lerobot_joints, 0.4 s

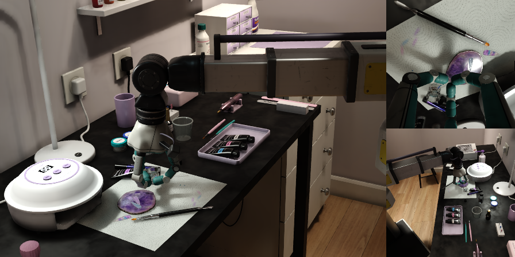R joints -71 127 103 1 -85 -9, 272 654 32, 0 9 -100, 19 98 9, 7, tips 0 -14 133, 9 5 131, -9 6 132. Torso joints 547. Camera -728 805 604, 89 -22 -41, -26 -96 -4
{"j1.pos": -70.7, "j2.pos": 126.7, "j3.pos": 103.4, "j4.pos": 1.5, "j5.pos": -85.2, "j6.pos": -8.6, "grip.pos": 5, "thumb_x.pos": 0.0, "thumb_y.pos": -13.6, "thumb_z.pos": 132.7, "index_x.pos": 8.7, "index_y.pos": 5.0, "index_z.pos": 131.5, "middle_x.pos": -9.2, "middle_y.pos": 6.0, "middle_z.pos": 132.2, "t1.pos": 546.9}

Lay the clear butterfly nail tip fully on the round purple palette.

{"j1.pos": -70.7, "j2.pos": 126.8, "j3.pos": 103.4, "j4.pos": 1.5, "j5.pos": -85.2, "j6.pos": -8.6, "grip.pos": 5, "thumb_x.pos": 0.0, "thumb_y.pos": -12.4, "thumb_z.pos": 132.3, "index_x.pos": 9.9, "index_y.pos": 6.0, "index_z.pos": 131.7, "middle_x.pos": -9.2, "middle_y.pos": 4.9, "middle_z.pos": 132.2, "t1.pos": 549.3}
